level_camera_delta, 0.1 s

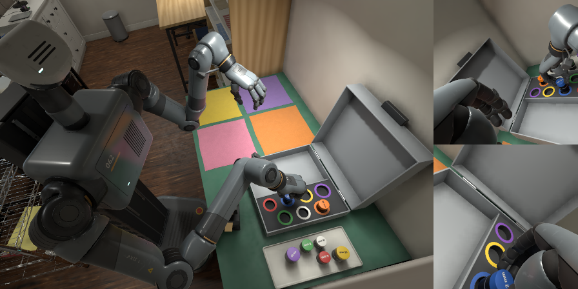R 157 742 305, 1 100 -9, 99 0 13, 25, tips 16 25 123, 25 66 125, 6 66 125, -14 43 57. L 40 541 565, 15 98 -9, -83 17 53, 48, tips 16 -15 123, 26 -79 125, 6 -80 125, -15 -79 121. Base. Camera 1599, -11 80 59, 99 13 0

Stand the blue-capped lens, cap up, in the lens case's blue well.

R502501500500500500485t501511497i500494498m500495499r500500500 L500500500500500500501t500500500i500501500m500501500r500501500
